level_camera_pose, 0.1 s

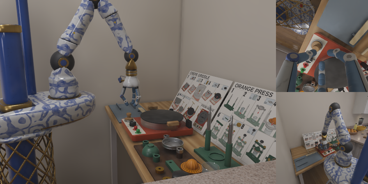R -33 332 1208, 0 100 0, 96 0 28, 33, tips 0 -24 146, 21 12 146, -21 12 146. Base. Camera 462, 0 22 98, 100 0 0
R492583552500600500596500528033t500500500i500500500m500500500 B500500500

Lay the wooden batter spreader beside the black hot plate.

R500583562500600500596500528034t500499500i501500501
